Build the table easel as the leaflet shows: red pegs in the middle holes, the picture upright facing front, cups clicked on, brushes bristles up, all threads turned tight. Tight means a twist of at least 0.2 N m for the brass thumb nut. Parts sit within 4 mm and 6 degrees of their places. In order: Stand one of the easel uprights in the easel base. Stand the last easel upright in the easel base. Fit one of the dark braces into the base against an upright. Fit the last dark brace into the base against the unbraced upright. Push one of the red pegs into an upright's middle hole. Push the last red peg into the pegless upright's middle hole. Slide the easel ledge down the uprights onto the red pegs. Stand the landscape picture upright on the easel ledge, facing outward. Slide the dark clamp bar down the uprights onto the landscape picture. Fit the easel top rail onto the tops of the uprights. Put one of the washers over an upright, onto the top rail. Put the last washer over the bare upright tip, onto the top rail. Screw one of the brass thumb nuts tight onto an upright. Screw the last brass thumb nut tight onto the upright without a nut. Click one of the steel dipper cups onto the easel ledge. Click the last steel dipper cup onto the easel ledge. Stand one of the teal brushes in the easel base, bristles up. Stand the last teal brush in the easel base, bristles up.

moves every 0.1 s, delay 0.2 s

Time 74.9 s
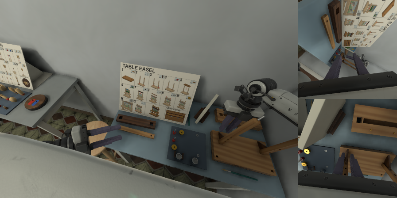C553 R601636302495598480596500474020e625561244 L475621295590526535501418557043e372542264 E514553

L535500498511512508500
L535500498511511508497
L535500499511511508500
L534501498510511508496
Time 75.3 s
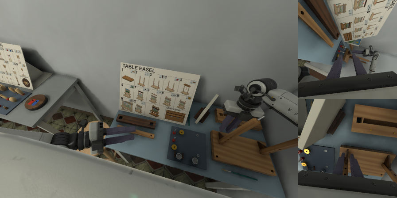C553 R601637302495598480596500474020e625561244 L491621294592532524521411540037e375548269 E514553

L526501499508509506500
L519500498506506504500
L515500499505505503500e504526485
L513500499504504503500e505525485
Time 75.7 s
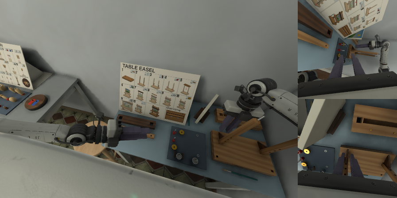C553 R601637302495598480596500474020e625561244 L505621293591539514536409522030e380557274 E514553

L513500502505504503497e508522491
L519502502507507505500
L526502502510510507497
L528502503511511508500
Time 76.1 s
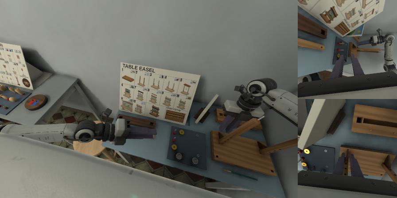C553 R601637302494598480596500474020e625561244 L512621293590543511541410512027e383567268 E514553

L526502503511511508500
L524503503511511508500
L523503503511511508500
L522503504512512508500
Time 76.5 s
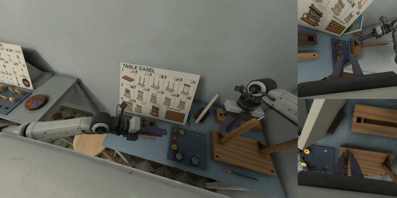C553 R601637302495598480596500474020e625561244 L524623294586552504552415490024e394578274 E514553

L521503505512512509500
L518503505511511509500e528500525
L515503505511511508500
L512504506511512508500
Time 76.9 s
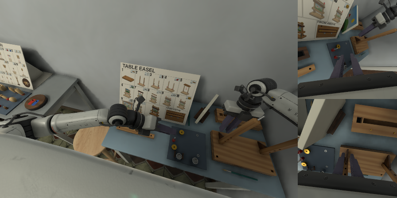C553 R601637302495598480596500474020e625561244 L534624296579562499558426466024e407583283 E514553

L511505506511512508500
L509505506511511508500
L507505506511511508500
L505505506511512508500
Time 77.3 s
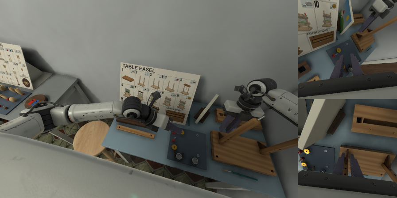C553 R601636302495598480596500474020e625561244 L540626298570572497558441443024e418581293 E514553

L503505506511512508500
L502506506511511508500
L501507506511511508500
L500507506511511508500
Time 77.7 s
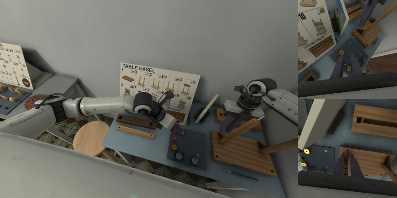C553 R601637302495598480596500474020e625561244 L542628301561579498553457427024e427578299 E514553

L499508506511512508500
L499509505511512508500
L498509505511511508500
L498508503510510507500
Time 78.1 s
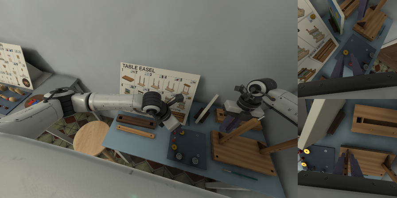C553 R601637302495598480596500474020e625561244 L542631304550587503541480411024e434574303 E514553

L498508502509509506500
L499505501506505504500
hold
L500500500
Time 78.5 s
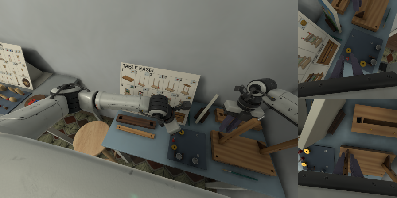C553 R601637302495598480596500474020e625561244 L542635305541591510527498404024e439572305 E514553

hold
L500501500
L500510500
L500520500500501499500
L501523500
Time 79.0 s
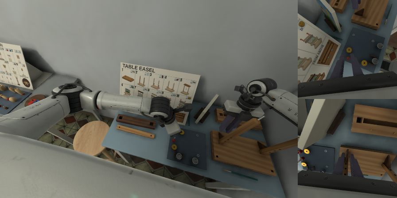C553 R601637302494598480596500474020e625561244 L542636305540591511526500403024e440572305 E514553

L500521501
L500513499
L500504500500500500500
L500501500
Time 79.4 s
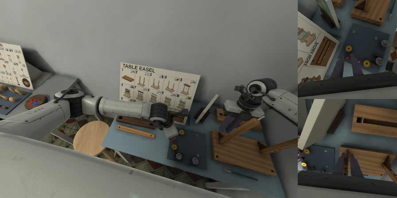C553 R601637302495598480596500474020e625561244 L542646305541591511525500403024e439576303 E514553

L500500500500500500476
hold
hold
hold
hold
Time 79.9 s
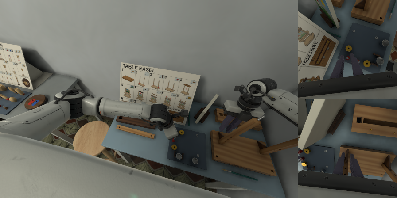C553 R601637302495598480596500474020e625561244 L542646305541591511525500403024e439576302 E514553

hold
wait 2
R497494503504500504500 L500488500
R494488506508499508500 L500476500498499499500
R489482510510499511500 L499475499493498497500e491488507
